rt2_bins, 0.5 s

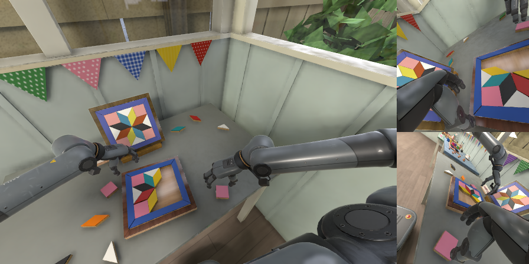R 371 -190 76, 1 2 -100, 32 95 2, 66, tips 16 5 123, 27 88 125, 6 88 125, -13 40 66. L 559 155 87, -1 1 -100, -60 80 1, 66, tips 17 -5 123, 27 -88 125, 6 -89 125, -13 -40 66. Base. Camera 127 -25 625, 69 -22 -69, -30 -95 0

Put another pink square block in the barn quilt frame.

0 122 121 107 126 130 125 81 128 128 128 128 128 128 128 128 128 128 128 128 128 128 128 128 128 128 79 128 128 128 128 128 128 128 128 128 128 128 128 128 128 128
